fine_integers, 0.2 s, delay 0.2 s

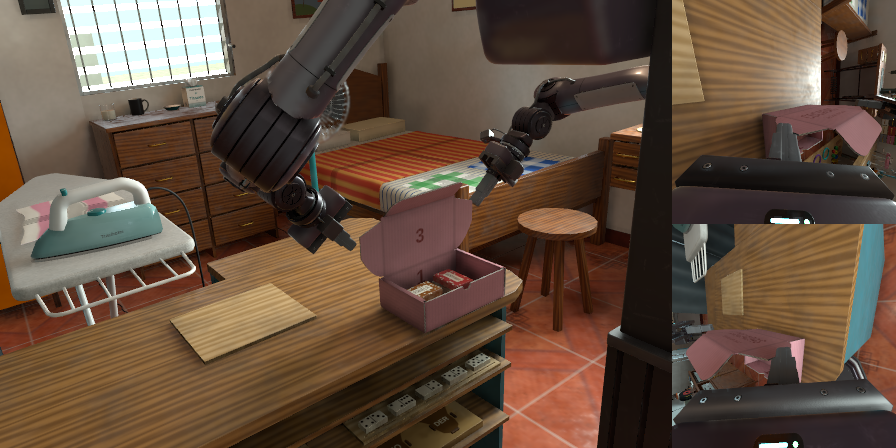R 424 -195 162, 14 67 -72, 14 -74 -66, 0. L 421 154 161, 15 -67 -72, -14 -74 66, 0. Base. Camera -380 659 553, 80 -48 -35, -54 -84 -9
42445,-19538,16221,-23923,-1067,-2416,0,42108,15406,16146,23912,-944,2415,0,0,0,0

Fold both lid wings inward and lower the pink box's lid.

42293,-19201,16220,-23913,-1061,-2407,0,42041,15025,15988,23990,-864,2476,0,-1,-4,1
